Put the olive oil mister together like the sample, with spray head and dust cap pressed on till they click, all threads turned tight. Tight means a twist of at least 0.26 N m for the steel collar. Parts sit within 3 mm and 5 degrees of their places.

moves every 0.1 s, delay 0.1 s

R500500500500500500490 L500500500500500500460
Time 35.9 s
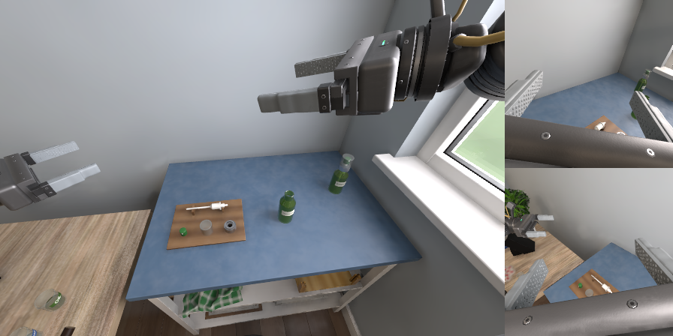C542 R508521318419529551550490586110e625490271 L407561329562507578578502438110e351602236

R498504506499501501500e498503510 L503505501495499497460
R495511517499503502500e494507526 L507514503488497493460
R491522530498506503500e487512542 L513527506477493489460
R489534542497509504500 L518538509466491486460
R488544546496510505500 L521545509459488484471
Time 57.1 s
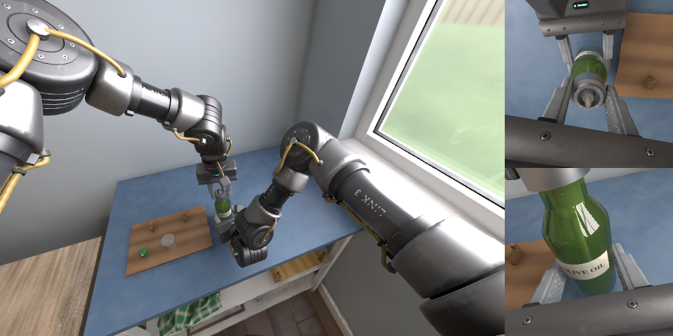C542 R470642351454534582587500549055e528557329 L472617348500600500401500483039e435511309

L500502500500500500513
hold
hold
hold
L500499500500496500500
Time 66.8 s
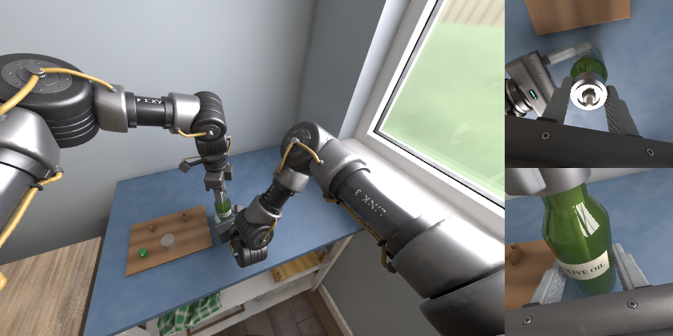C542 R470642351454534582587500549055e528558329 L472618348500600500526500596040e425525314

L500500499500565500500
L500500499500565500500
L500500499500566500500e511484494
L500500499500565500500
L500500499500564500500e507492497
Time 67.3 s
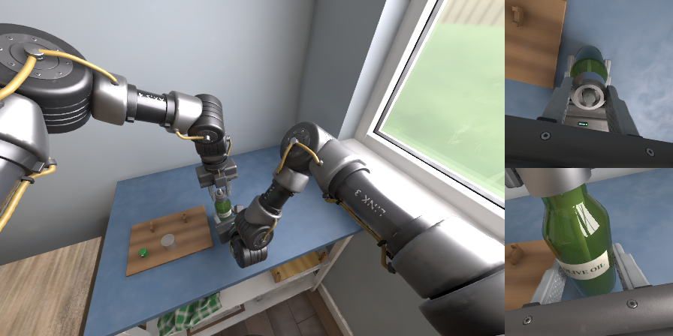C542 R470642351454534582587499549055e528558329 L472618348500600500598500519040e430517312

L500500500500565500500e501500500
L500500500500565500500e499502501
L500500500500566500500e500500500
L500500499500565500500e499501501
L500500499500566500500
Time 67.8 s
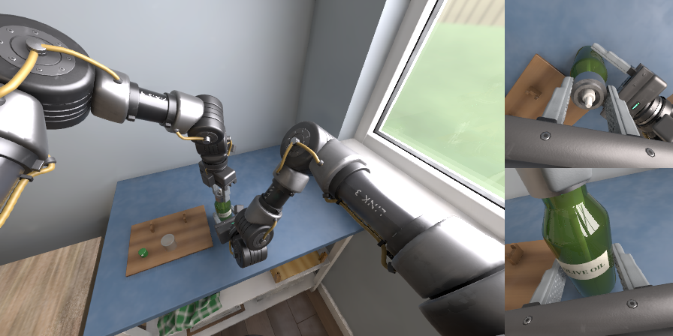C542 R470642351454534582587499549055e528558329 L472618348500600500559500420040e430517312

L500500499500565500500e500500500
L500500500500565500500e499501500
L500500500499565500500e499503501
L499500500499565500500e500500500
L500499499500565500500
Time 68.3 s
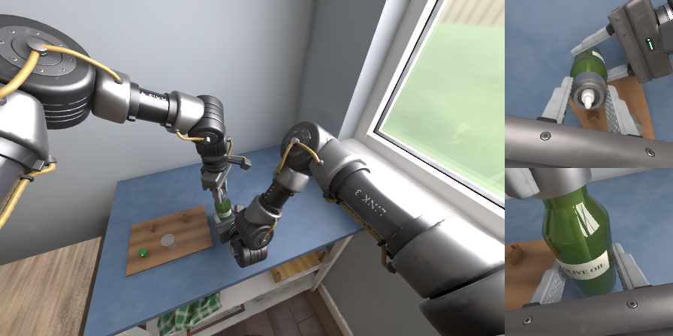C542 R470642351454534582587500549055e528557329 L472619348500600500454500411040e431517312

L500499499500565500500
L500499499500565500500
L500499500499551500500
L500499500500528500500
hold
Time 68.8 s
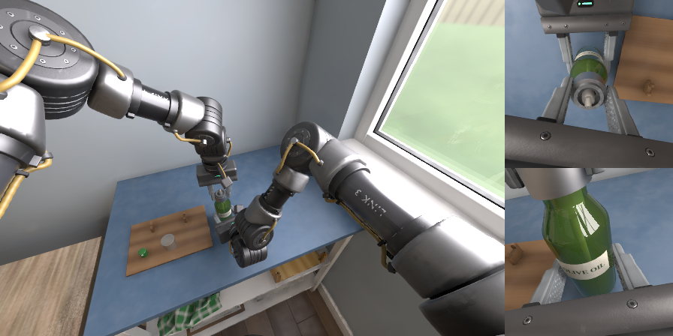C542 R470642351454534582587500549055e528558329 L472619348500600500402500482040e434512310

L500499499500501500500
hold
L500499500500500500512
hold
hold
hold
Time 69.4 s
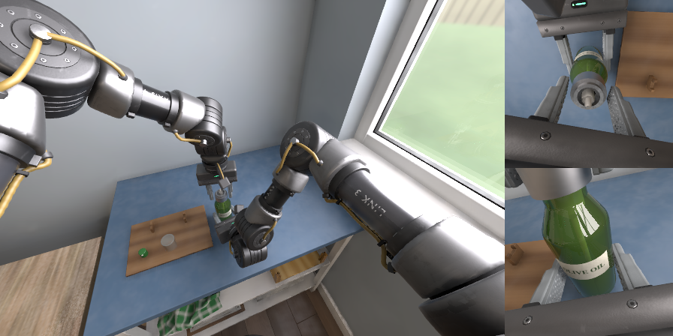C542 R470642351454534582587500549055e528557329 L472618348500600500401500483052e434512310

L500500500500496500500
L500500500500476500500
L500500499500454500500
L500500499499441500500
L500500500500438500500
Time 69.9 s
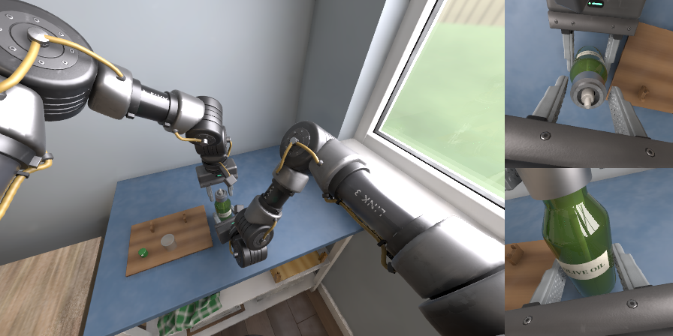C542 R470642351454534582587500549055e528557329 L472618348500600500416500445052e431515311

L500500500500438500500
L500500500500438500500
L500500500500439500500
L500500500500439500500
L500500500500439500500
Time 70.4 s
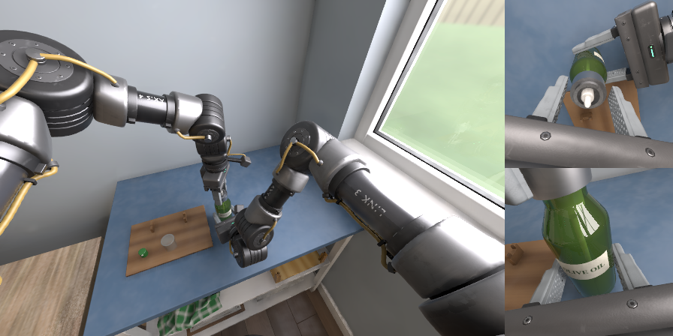C542 R470642351454534582587500549055e528557329 L472618348500600500507500400052e427523314

L500500499499438500500
L500500500500438500500e495511503
L500500500500439500500
L500500500500438500500e498507502
L500500499499438500500e499504501
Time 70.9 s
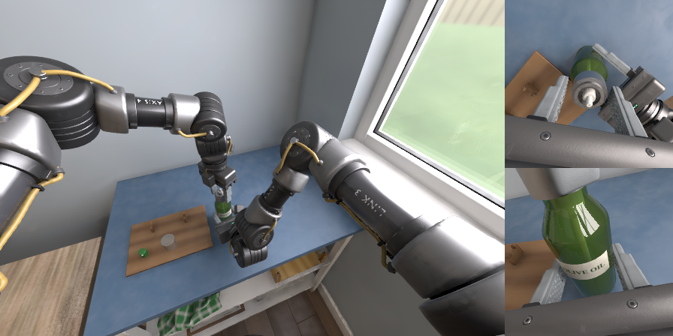C542 R470642351454534582587500549055e528557329 L472618348501600500591499458052e424529315

L500500500500438500500e501499500
L501500499500442500460
L500500500500462500460
L500500500500484500460
L499500500500497501460e502497499
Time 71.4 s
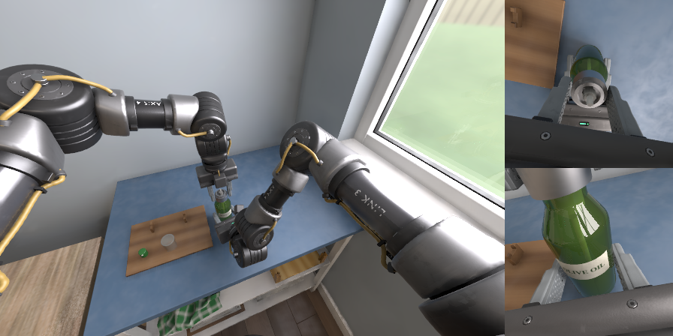C542 R470642351454534582587500549055e528557329 L472618348501600500591499542040e423530316

L500500500500504501500e503495499
L500500500500522500500e504494499
L500500500500543500500
L500500500500555500500
L500500500500557500500
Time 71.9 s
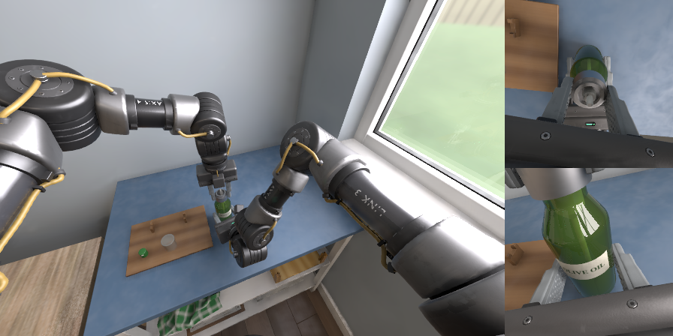C542 R470642351454534582587500549055e528558329 L472618348501600500600499506040e425526315

L500500500500557500500
L500500500500558500500e508485495
L500500500500559500500
L500500500501558500500
L501500500501558500500
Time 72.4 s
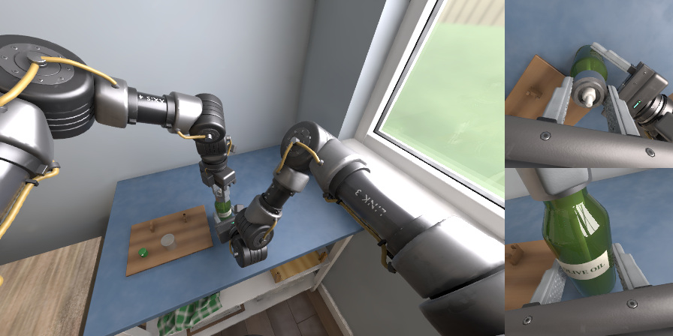C542 R470641351454534582587500549055e528557329 L472618348500600499560499420040e428520313

L500500500500558500500
L500500500500558500500e505494498
L501500500500557500500e499500500
L501500499500558500500
L500500499500556500500
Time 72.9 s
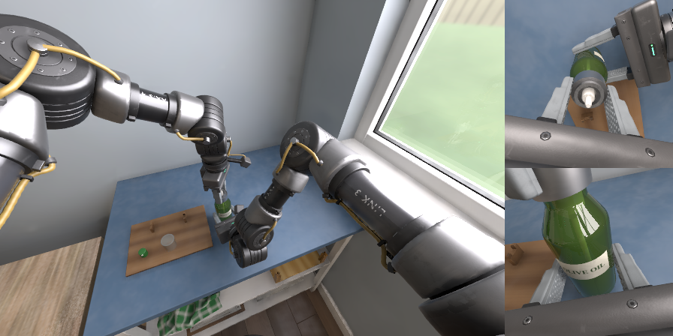C542 R470642351454534582587500549055e528558329 L472619348500600500466500406040e431517312

L500500499500549500500
L500500499500539500500
L500500500500529500500
L500500500500522500500
L500500500500513500500
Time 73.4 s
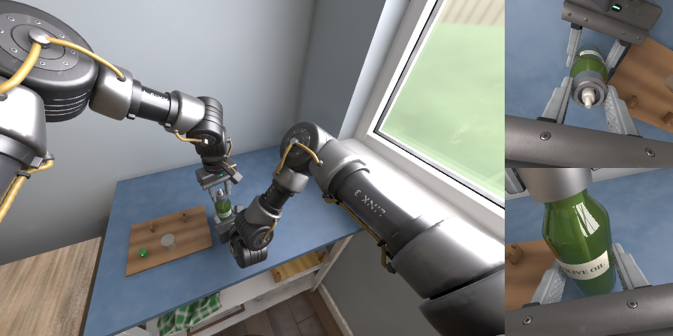C542 R470642351454534582587499549055e529558330 L472619348500600500413500451040e434513310

L500500500500506500500
hold
hold
L500500499500501500512
hold
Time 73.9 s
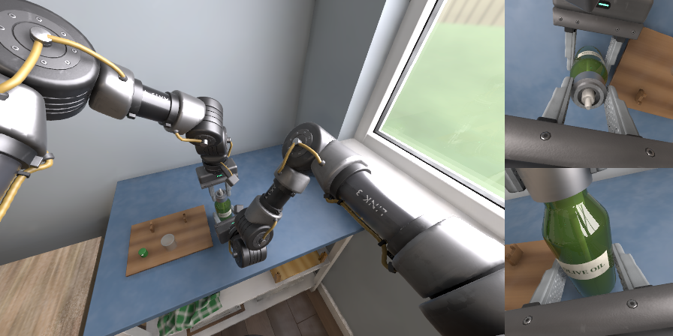C542 R470642351454534582587500549055e529558330 L472619348500600500410500457039e434513310

hold
hold
L500498500
L500487500
L498474499499499500500
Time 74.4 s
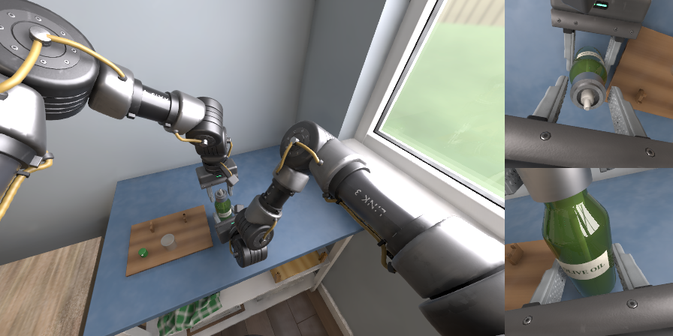C542 R470642351454534582587500549055e528557329 L472618348500600500409500458051e434512309

L491466493496492498500
L480465485492484495495
L465472475487472491500
L453482468484462486500
L446493464484456482500
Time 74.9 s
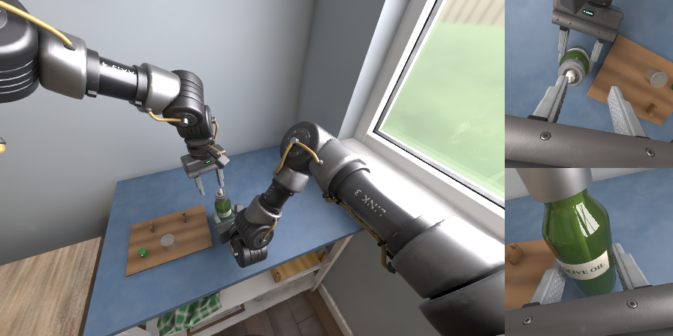C542 R470642351454534582587500549055e528557329 L462603341510599489424500435046e411506303

L446501465486455480500
L450513467489457479500
L453523470492459478500
L456532473496462478500e410567433
L457537477499464480500e426567426
